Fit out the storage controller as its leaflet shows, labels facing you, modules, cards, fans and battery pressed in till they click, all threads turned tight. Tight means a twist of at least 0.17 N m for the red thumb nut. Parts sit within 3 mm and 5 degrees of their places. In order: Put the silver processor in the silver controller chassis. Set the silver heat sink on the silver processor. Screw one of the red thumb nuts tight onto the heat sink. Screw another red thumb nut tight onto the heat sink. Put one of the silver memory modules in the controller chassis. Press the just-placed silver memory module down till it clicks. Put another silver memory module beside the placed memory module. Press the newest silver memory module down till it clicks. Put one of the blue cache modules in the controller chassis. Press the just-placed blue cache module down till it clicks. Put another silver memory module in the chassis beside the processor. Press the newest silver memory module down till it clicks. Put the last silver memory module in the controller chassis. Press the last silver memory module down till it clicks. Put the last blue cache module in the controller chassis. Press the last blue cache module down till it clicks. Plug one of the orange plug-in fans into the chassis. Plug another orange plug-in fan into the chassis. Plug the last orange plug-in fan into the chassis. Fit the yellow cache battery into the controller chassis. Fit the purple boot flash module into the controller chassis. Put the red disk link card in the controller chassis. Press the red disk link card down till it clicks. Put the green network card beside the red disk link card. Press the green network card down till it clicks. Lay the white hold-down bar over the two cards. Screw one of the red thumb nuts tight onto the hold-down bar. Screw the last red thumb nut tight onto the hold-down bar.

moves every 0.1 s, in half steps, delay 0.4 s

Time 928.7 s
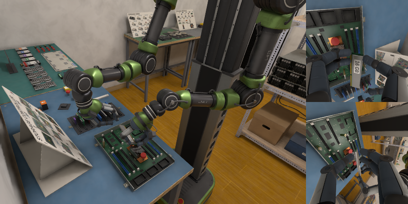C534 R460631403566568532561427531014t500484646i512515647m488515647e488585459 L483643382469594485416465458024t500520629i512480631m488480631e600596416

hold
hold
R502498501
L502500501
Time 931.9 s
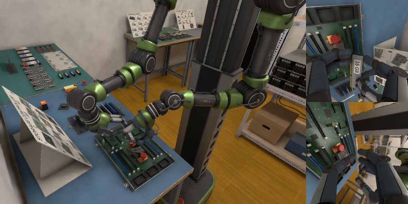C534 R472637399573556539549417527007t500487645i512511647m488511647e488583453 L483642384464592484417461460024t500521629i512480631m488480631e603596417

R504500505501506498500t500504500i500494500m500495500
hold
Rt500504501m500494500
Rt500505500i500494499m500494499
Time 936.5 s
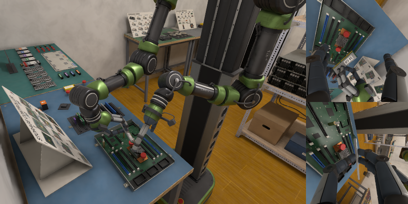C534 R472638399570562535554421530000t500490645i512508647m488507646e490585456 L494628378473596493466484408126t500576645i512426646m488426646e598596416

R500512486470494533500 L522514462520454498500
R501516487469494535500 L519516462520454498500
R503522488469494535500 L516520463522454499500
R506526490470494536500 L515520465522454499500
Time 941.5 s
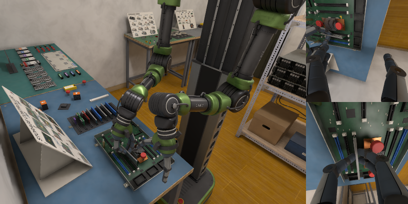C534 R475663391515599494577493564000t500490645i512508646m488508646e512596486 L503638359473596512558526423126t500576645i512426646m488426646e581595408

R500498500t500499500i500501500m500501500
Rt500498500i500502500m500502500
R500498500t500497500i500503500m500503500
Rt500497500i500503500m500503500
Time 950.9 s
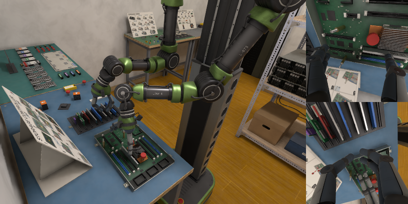C534 R443644441505600503591494541013t500485645i512515647m488513646e522596499 L469658402476597506560520422126t500578644i512426646m488426646e557589414

L501500491
L500498493t500493503
L500498496t500493503
L501500498
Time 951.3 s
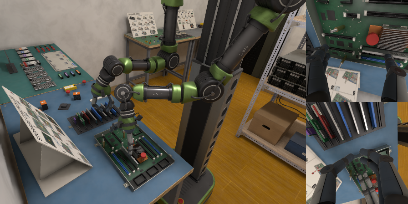C534 R443644440505600503591494541013t500485645i512515647m488513646e522596499 L469658402476597506560520422126t500577645i512426646m488426646e557589414

L502498501
L502494501
L502482501
L502464501t500497502
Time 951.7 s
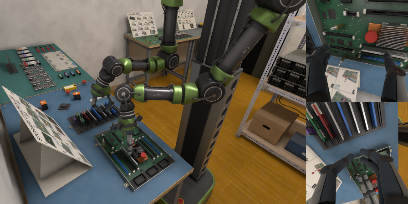C534 R442644440505600504591494541013t500485645i512515647m488513646e522596499 L469657401475596509559523423126t500575646i512426646m488426646e558590413

L502460501t500502499
L502470501t500505498
hold
L503494499
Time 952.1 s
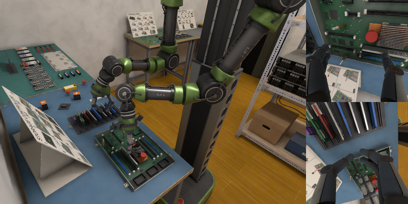C534 R442644440505600504591494541013t500485645i512515647m488513646e522596499 L469656401474596511558525423126t500570648i512426646m488426646e559590413

Lt500502499
hold
L506494499
L520468484
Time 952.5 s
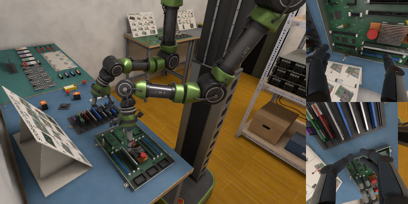C534 R442644440505600504591494541013t500485645i512515647m488513646e523596500 L469651401473596511558526423126t500574646i512426646m488426646e560590413

L537438464500498500500
L559428440
L577434423499498502500
L590446410499498502500
L595452406
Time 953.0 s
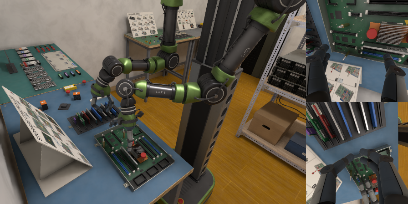C534 R442644440505600504591494541013t500485645i512515647m488513646e523596500 L469650400473596511558526423126t500575645i512426646m488426646e560591413

L598456404
L600458405498496499500
L602462406
L602464409497496501500
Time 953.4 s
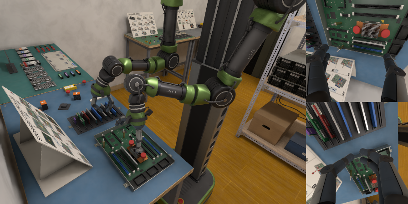C534 R442644440505600504591494541013t500485645i512515647m488513646e523596500 L480639389472595511559526423126t500575645i512426646m488426646e569593411

L606466411
L609466413497498501500
L612468417497498501500
L614470420
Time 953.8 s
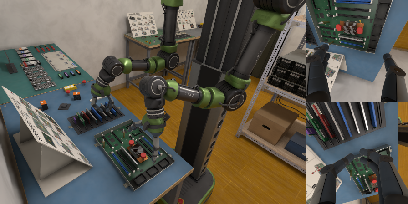C534 R442644440505600504591494541013t500485645i512515647m488513646e523596499 L496632374472595511560526424126t500575645i512426646m488426646e580595410

L618472425497496501500
L621472432
L627472438
L630474444498498499500
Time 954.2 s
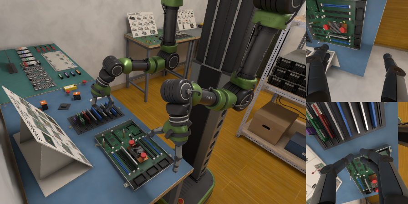C534 R442644440505600504591494541013t500485645i512515647m488513646e522596499 L513627360471595510560526425126t500575645i512426646m488426646e588596412

L631474453498498499500
L634474459
L635474469497496501500
L637472478
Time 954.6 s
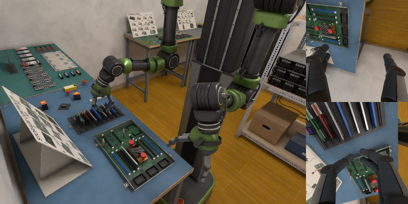C534 R442644440505600504591494541013t500485645i512515647m488513646e522596499 L532622348470595509561526425126t500575645i512426646m488426646e593596415

L640474489
L640472499498498499500
L640472510498498499500
L638470521
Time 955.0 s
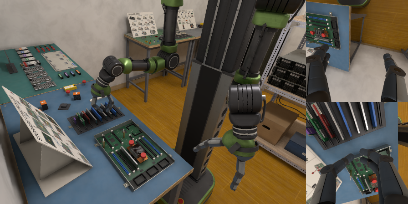C534 R442644440505600504591494541013t500485645i512515647m488513646e522596499 L553618341469595508562526426126t500575645i512426646m488426646e595596420

L630470530498498499500
L616472537500498500500
L581480532500498500500
L545488519
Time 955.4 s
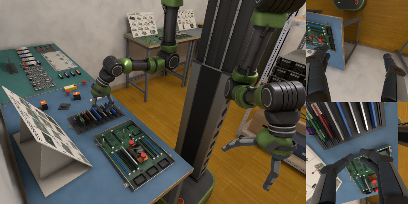C534 R442644440505600504591494541013t500485645i512515647m488513646e522596499 L576614340469595507563526427126t500575645i512426646m488426646e594596425

hold
L505498503
hold
hold
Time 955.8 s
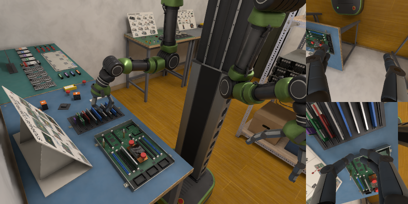C534 R442644440505600504591494541013t500485645i512515647m488513646e522596499 L595609345468595506563526427126t500575645i512426646m488426646e591595428

hold
hold
hold
L501500503
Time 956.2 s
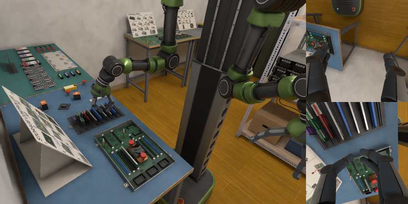C534 R442644440505600504591494541013t500485645i512515647m488513646e522596499 L597609346468595506564526427126t500575645i512426646m488426646e590595428

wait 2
B499497500
B496488500
B491475501
B486462501
B483452501
B481445502
